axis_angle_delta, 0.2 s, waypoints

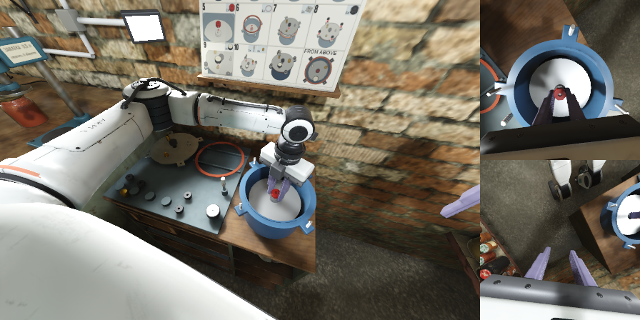R 421 -292 287, 0 0 -100, 51 86 0, 50. L 445 47 123, -1 0 -100, -32 -95 0, 28. Base. Head 25 46. Camera 143 34 568, 63 29 -72, 42 -91 0

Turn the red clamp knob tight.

right position: 0.0 0.0 0.0
left position: 0.2 0.0 0.0; rotation: -0.01 -0.02 -1.00 28.5; gripper: 1.6
base: 0.0 0.0 0.0
